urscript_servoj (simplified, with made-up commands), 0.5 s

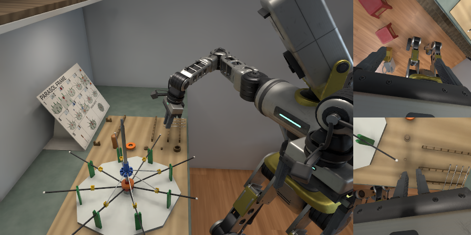R joints 83 104 -88 133 75 -81 36, 295 -427 141, 17 -16 -97, -11 -98 14, 19. L joints 119 58 -82 129 123 -104 77, 282 199 322, 0 0 -100, 0 -100 0, 110. Torso joints 367. Base. Camera 650 372 701, -38 -77 -52, -90 43 3
right: servoj([1.4527, 1.8129, -1.5399, 2.3172, 1.3091, -1.4198, 0.6317])
right: rq_move(212)
left: servoj([2.0784, 1.0095, -1.4330, 2.2507, 2.1545, -1.8204, 1.3372])
left: rq_move(0)
set_torso([0.367])
set_base([0.000, 0.000, 0.0000])

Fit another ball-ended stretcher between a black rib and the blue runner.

right: servoj([1.4995, 2.2628, -1.7051, 2.1980, 1.3523, -1.1236, 0.3859])
left: servoj([2.0773, 1.0092, -1.4340, 2.2523, 2.1524, -1.8192, 1.3382])
set_base([0.000, 0.000, -0.0001])
